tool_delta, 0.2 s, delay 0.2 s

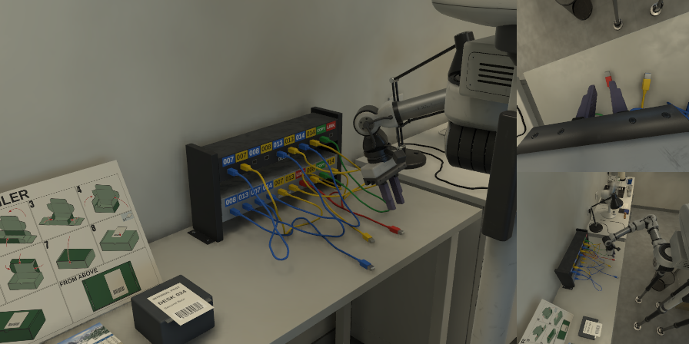R 326 612 1267, 32 94 -13, -76 18 -62, 24. Camera 1457, -1 38 93, 100 3 0

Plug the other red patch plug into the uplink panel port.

R489506534500500500500
